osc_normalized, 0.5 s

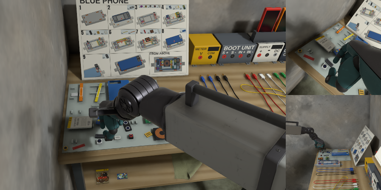R 674 -367 55, 13 19 -97, 57 -82 -8, 1, tips 18 34 104, 19 62 105, 7 36 86, -9 31 78, -18 32 70. Base. Camera 487 56 588, 15 -74 -65, -97 -25 6

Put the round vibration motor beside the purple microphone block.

[0.506, 0.233, -0.060, 0.014, -0.081, 0.066, 0.98, 0.000, 0.000, 0.000, 0.000, 0.000, 0.000, 0.000, 0.000, 0.000, 0.000, 0.000, 0.000, 0.000, 0.000, 0.000, 0.000, 0.000, 0.000]
